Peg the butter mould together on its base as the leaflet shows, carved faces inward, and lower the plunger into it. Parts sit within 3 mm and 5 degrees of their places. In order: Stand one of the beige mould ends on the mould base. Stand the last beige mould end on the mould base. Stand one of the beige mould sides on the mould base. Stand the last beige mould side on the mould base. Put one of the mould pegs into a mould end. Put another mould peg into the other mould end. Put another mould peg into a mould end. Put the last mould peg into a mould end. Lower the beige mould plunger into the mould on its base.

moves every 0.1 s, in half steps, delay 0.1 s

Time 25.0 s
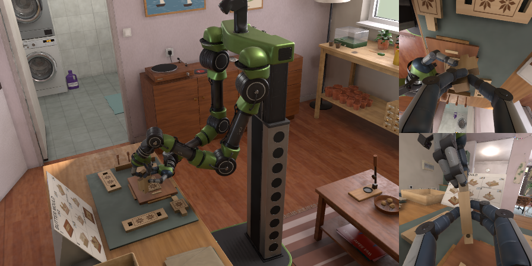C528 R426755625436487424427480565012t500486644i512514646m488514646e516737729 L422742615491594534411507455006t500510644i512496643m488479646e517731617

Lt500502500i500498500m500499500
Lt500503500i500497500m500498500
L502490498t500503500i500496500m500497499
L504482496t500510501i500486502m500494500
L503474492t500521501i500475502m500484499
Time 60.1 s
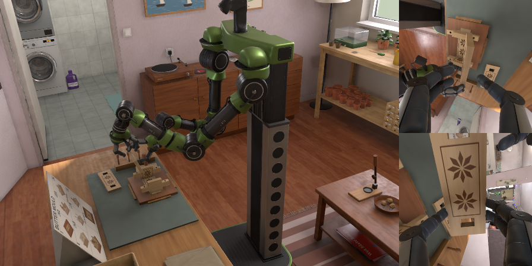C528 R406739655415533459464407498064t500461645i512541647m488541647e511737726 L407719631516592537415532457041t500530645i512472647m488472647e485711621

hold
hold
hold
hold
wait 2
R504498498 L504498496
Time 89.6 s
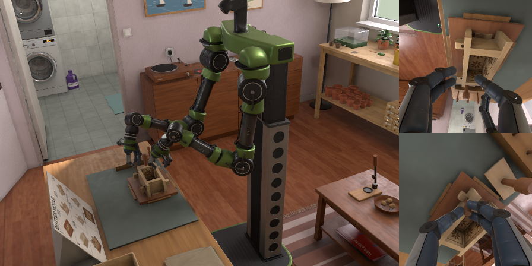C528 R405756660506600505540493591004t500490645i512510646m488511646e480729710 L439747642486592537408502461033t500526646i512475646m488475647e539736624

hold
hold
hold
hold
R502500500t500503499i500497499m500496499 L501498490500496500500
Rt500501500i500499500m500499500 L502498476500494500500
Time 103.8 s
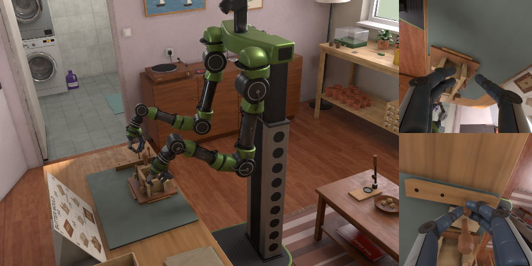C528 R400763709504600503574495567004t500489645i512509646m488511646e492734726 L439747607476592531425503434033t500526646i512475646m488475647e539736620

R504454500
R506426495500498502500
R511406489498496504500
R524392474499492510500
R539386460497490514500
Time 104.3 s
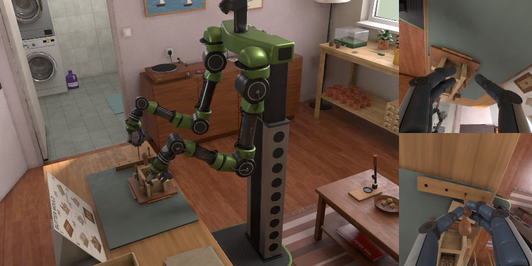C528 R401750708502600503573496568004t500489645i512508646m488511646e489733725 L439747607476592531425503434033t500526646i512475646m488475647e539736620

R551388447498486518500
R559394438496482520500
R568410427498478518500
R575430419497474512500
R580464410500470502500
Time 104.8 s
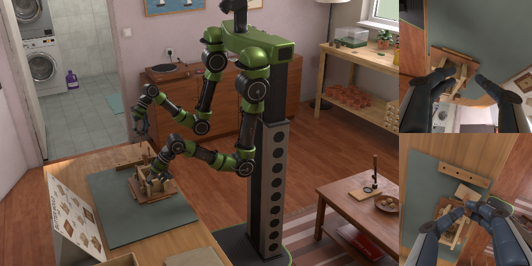C528 R412728695488599501564507576003t500489645i512508646m488511646e490733722 L439747607476592531425503434033t500526646i512475646m488475647e539736620

R582496406503468490500
R576532409508468481500
R569558417510472475500
R554576435510478477500
R540582454506484481500
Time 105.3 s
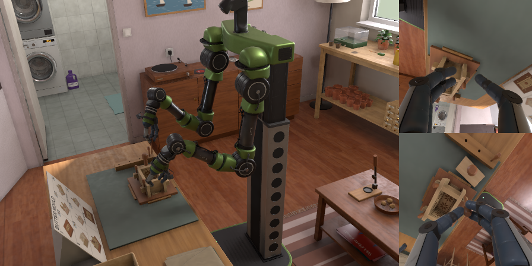C528 R428731676497600503546498589003t500489645i512508646m488511646e494734718 L439747607476592531425503434033t500526646i512475646m488475647e539736620

R524576476503490490500
R511566491
R504542500
R502520502500500500500
hold
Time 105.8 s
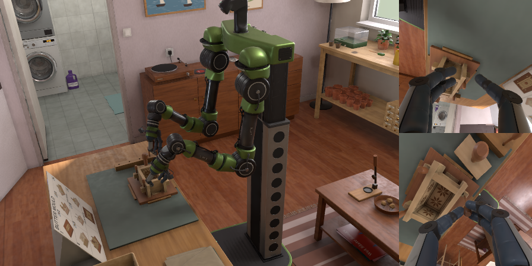C528 R431745672503600506540494591003t500489645i512508646m488511646e500735720 L439747607476592531425503434033t500526646i512475646m488475647e539736620

R502500500
hold
Rm500492497
R498500498
R487504495500500498500
R485506493
R488508497
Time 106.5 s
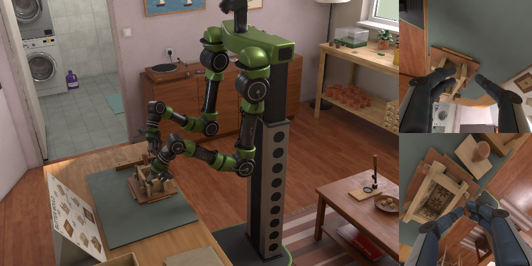C528 R431746671503600506540493591003t500489645i512508646m488511646e500735719 L439747607476592531425503434033t500526646i512475646m488475647e539736620

R496510498
R502514502
R504512502
hold
R502502502
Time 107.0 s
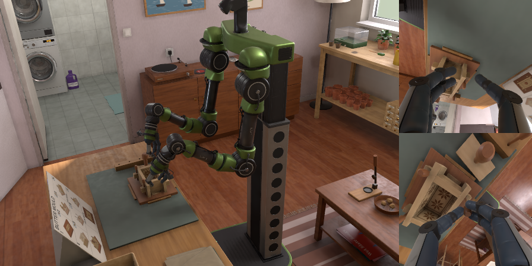C528 R429748671504600506540493591003t500489645i512508646m488511646e499735719 L439747607476592531425503434033t500526646i512475646m488475647e539736620

hold
hold
hold
R502516502
R502532502498502500500
R502546502
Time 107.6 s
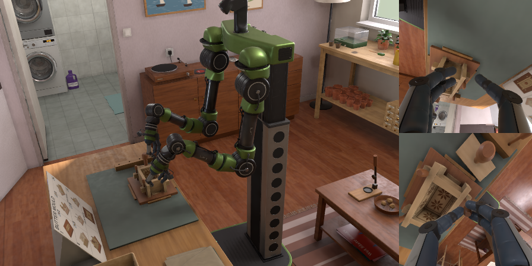C528 R429749671504600506540493591003t500489645i512508646m488511646e500735720 L439747607476592531425503434033t500526646i512475646m488475647e539736620

R502550502
R502540500
R502528500
R502514500
hold
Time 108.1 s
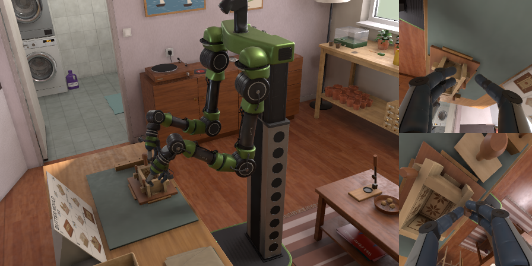C528 R429758671504600505541494591003t500489645i512508646m488511646e504736722 L439747607476592531425503434033t500526646i512475646m488475647e539736620

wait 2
R502502502t500503499i500498500m500496499
Rt500501500i500500501m500499500
R502500502t500498500i500502500m500502500
R502494500t500497500i500503500m500503500
R500478502t500496500i500504500m500504500
R499456506t500492500i500509500m500507500
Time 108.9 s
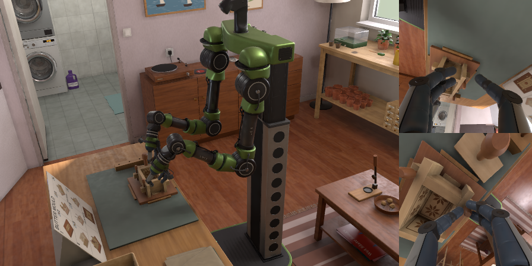C528 R429759671504600505541494591007t500487645i512510646m488513647e504736722 L439747607476592531425503434033t500526646i512475646m488475647e539736620

R491446531500508500500i500509500
R482448562500516500500i500507500m500504500
R468464593500524500500m500501500
R462480614500530502500
R457492624500534502500
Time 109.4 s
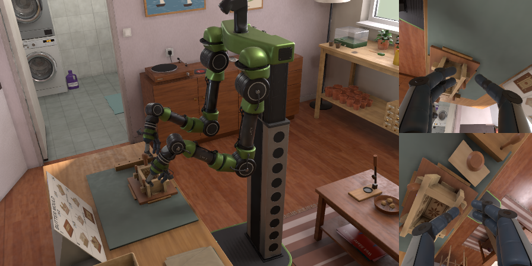C528 R426750679504600504548494588023t500480645i512519646m488520647e502736722 L439747607476592531425503434033t500526646i512475646m488475647e539736620

R457498626502534502500
R457506626502534502500
R461516620502532502500
R467536597500526502500
R476554570500518500500
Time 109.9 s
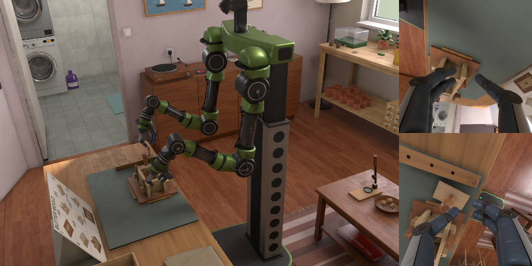C528 R417750706504600503568495573023t500480645i512520647m488519647e501736726 L439747607476592531425503434033t500526646i512475646m488475647e539736620

R490564539502510500500
R498560518
R501540506
hold
hold
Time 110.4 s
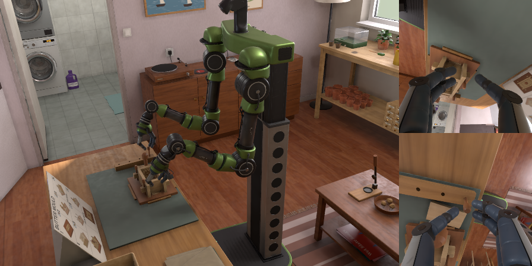C528 R414762715505600503574494567023t500480645i512520647m488519647e505736727 L439747607476592531425503434033t500526646i512475646m488475647e539736620

hold
hold
R502500500t500504500i500495500m500495500
R502502500500500502500
Rm500495500
Rt500504501i500495500m500494500
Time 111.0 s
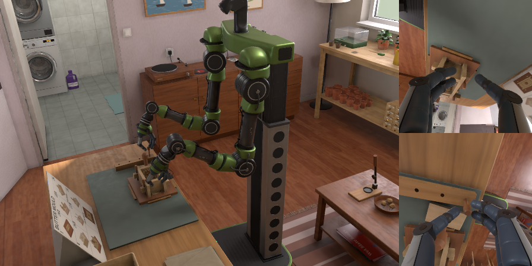C528 R414763715504600503574495567018t500482645i512517647m488517647e505736727 L439747607476592531425503434033t500526646i512475646m488475647e539736620

R502498500t500504500i500495500m500495500
Rt500504500i500495500m500494500
Rt500505500i500495500m500494500
Rt500503500i500495500m500494500
Rt500501499i500499499m500498499
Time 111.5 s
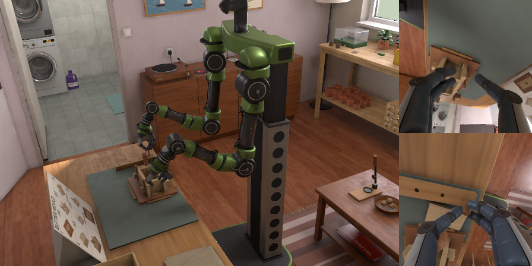C528 R414763715504600503574495567007t500487646i512511647m488510647e506736727 L439747607476592531425503434033t500526646i512475646m488475647e539736620

Rt500504498i500497499m500496498
Rt500508496i500495497m500494496
R502496500t500509496i500494497
R502478500m500494497
R502456498m500494498
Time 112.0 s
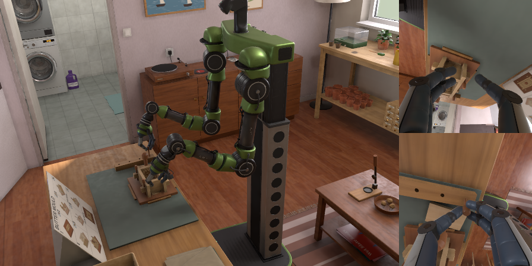C528 R414763715504600503574495567004t500488645i512509646m488508646e506736727 L439747607476592531425503434033t500526646i512475646m488475647e539736620

R505430491500498500500i500494498
R510412481500496500500
R522406456500490500500
R532410431500484498500
R542424408500478498500
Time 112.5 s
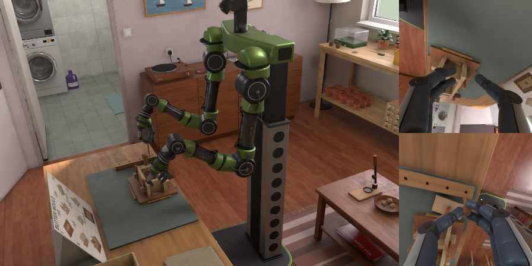C528 R415749712503600504572495569003t500488644i512510646m488508646e500736727 L439747607476592531425503434033t500526646i512475646m488475647e539736620

R547434397500474498500
R552448389500472498500
R552456387500472498500
R553466383500472498500
R553472381500472500500
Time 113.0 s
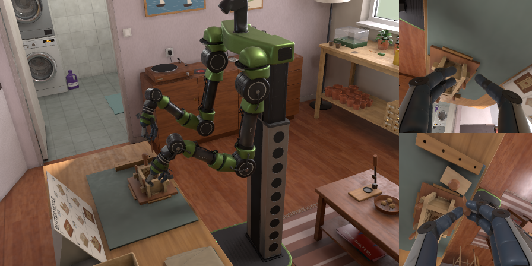C528 R424735690503600505559494581003t500488644i512510646m488508646e495735721 L439747607476592531425503434033t500526646i512475646m488475647e539736620

R555478380500470500500
R555484380500470500500
R555492378498470498500
R555502380498472498500
R553514383498472498500
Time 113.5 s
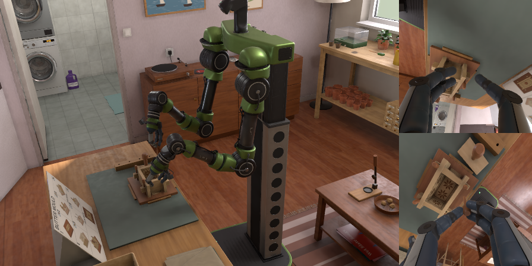C528 R435731664502600507540493592003t500488644i512510646m488508646e493733713 L439747607476592531425503434033t500526646i512475646m488475647e539736620

R552526389500474500500
R542544410500478500500
R530558433498484500500
R517564464
R509560485
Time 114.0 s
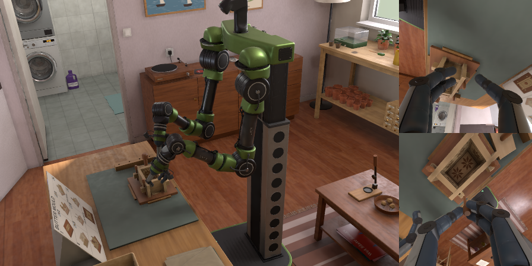C528 R445737642501600507523492597003t500488644i512510646m488508646e495732706 L439747607476592531425503434033t500526646i512475646m488475647e539736620

R504540498498498500500
R502520502
hold
hold
hold
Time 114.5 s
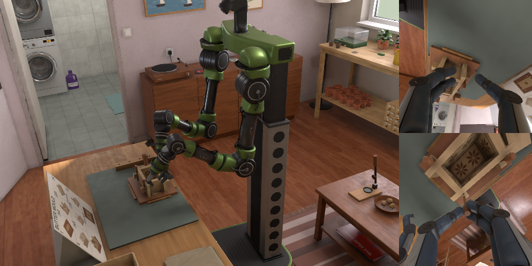C528 R446745640501600506521493598003t500488644i512510646m488508646e497733709 L439747607476592531425503434033t500526646i512475646m488475647e539736620

hold
hold
R500500504
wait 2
Rt500507498i500493497
hold
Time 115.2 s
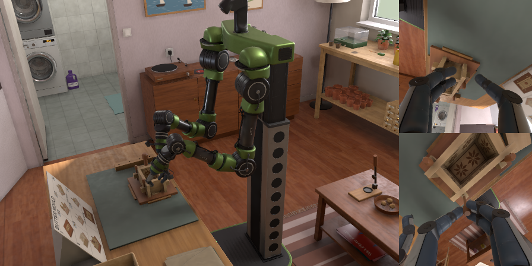C528 R445746640501600506521494598003t500488644i512510646m488508646e498733709 L439747607476592531425503434033t500526646i512475646m488475647e539736620

hold
R494500497502500500500
R487500493504500502500
R487502493
R494506497
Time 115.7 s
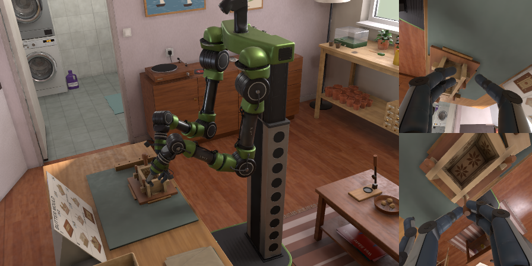C528 R444746640501600508521492598003t500488645i512509646m488508646e497733708 L439747607476592531425503434033t500526646i512475646m488475647e539736620

R500512500
R504514504
R504512504
hold
hold
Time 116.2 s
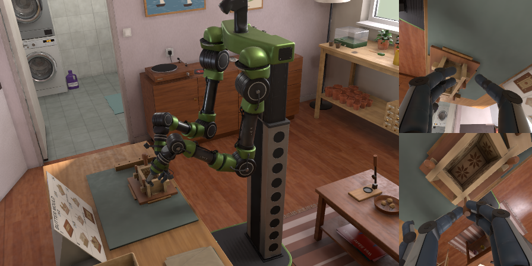C528 R444748639500600508521492598003t500488645i512509646m488507646e497733708 L439747607476592531425503434033t500526646i512475646m488475647e539736620

hold
R500496502
R502488502
R509486505498502498500
R515486507496502498500t500504498i500495498m500498499
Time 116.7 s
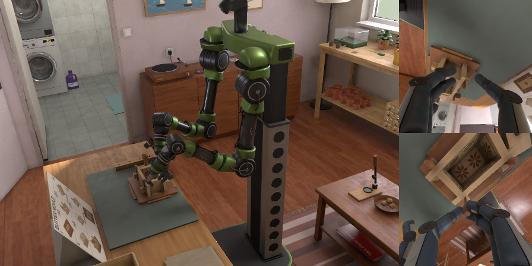C528 R444747639501600508521492597003t500488645i512509646m488507646e497733708 L439747607476592531425503434033t500526646i512475646m488475647e539736620

hold
R509496505498500498500
hold
hold
hold
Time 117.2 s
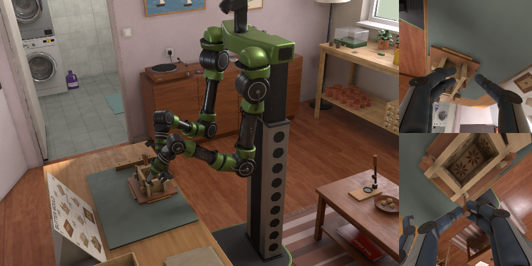C528 R445746640502600506521493597003t500488645i512509646m488507646e497733709 L439747607476592531425503434033t500526646i512475646m488475647e539736620

hold
R492498497500500502500
R483500494
R486504495
R492508499
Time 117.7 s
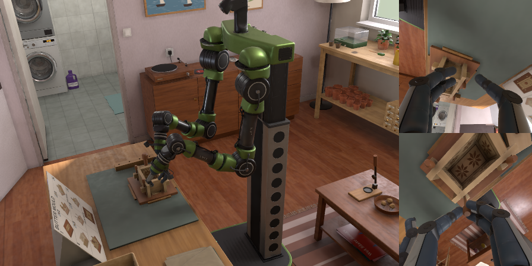C528 R444746639502600507521493597003t500488645i512509646m488507646e497733708 L439747607476592531425503434033t500526646i512475646m488475647e539736620

R500512500
R504514502
R504510502
hold
hold
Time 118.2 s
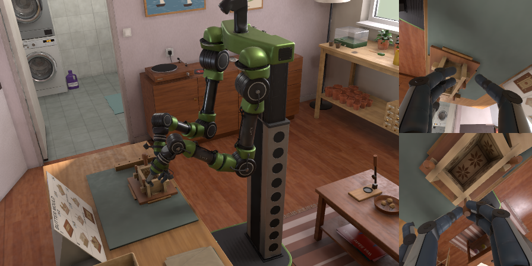C528 R443748639501600507521493597003t500488645i512509646m488507646e497733709 L439747607476592531425503434033t500526646i512475646m488475647e539736620

R502500502
hold
hold
R504516504498498502500
R504532504496498504500
R504546504
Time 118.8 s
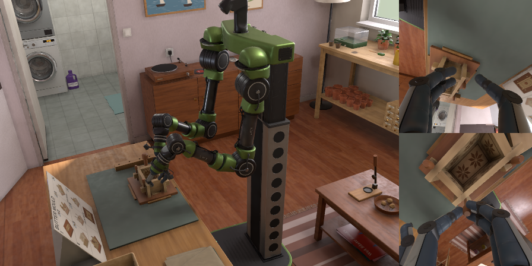C528 R443750639501600506521494598003t500488645i512509646m488507646e497733709 L439747607476592531425503434033t500526646i512475646m488475647e539736620

R502548504
R502540502
R502530502
hold
hold
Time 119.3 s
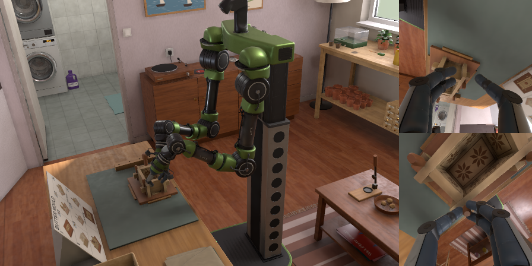C528 R444759640500600505521495598003t500488645i512509646m488507646e501735713 L439747607476592531425503434033t500526646i512475646m488475647e539736620

hold
hold
R500500502t500503499i500498499m500499500
R500502502t500499500i500499500m500499500
R502500502t500498500i500501500m500502500
R502494502t500497500i500503500m500503500
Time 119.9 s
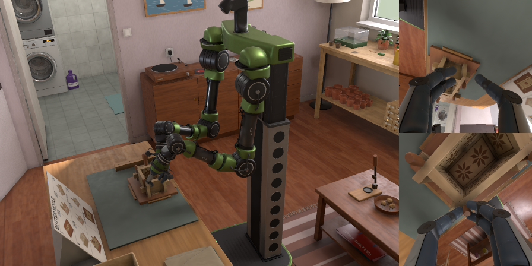C528 R443759640500600505520495598005t500487645i512510646m488507646e501735713 L439747607476592531425503434033t500526646i512475646m488475647e539736620

R502476502t500496500i500504500m500505500
R500458504500502502500t500492500i500509500m500512500
R490448521503506508500t500484500i500517500m500520500
R478448542507514515500t500478500i500523500m500525500
R464462566512520521500t500483500i500519500
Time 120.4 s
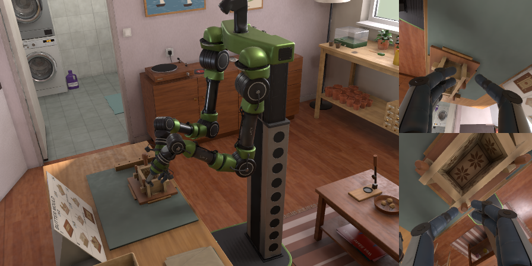C528 R442753642497600506523495597030t500475645i512522646m488522646e500734713 L439747607476592531425503434033t500526646i512475646m488475647e539736620

R457478580515526527500
R452490589515528529500
R452498591517528531500m500502500
R450498591517528533500
R450500589517528533500
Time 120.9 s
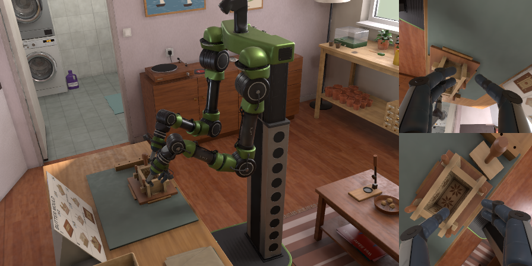C528 R432749659480596518542491590058t500462645i512537646m488537646e504735717 L439747607476592531425503434033t500526646i512475646m488475647e539736620

R450500591517528533500
R450500589517528533500
R450500589517528533500
R450500589517528531500
R454506585515526531500
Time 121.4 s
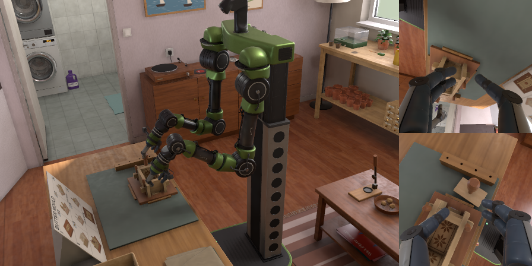C528 R421749679464586536562493578059t500462645i512537646m488537646e510736724 L439747607476592531425503434033t500526646i512475646m488475647e539736620

R457514576515524527500
R471532555510518521500
R483546534507510513500
R493540515
hold
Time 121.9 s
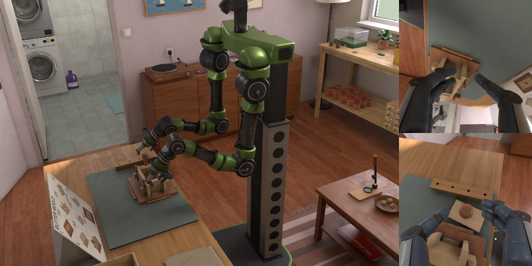C528 R413754692458577548573498568059t500462645i512537646m488537646e514737728 L439747607476592531425503434033t500526646i512475646m488475647e539736620

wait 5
R502498500
hold
hold
R502516500500502500500t500505500i500495500m500495500
R502532500
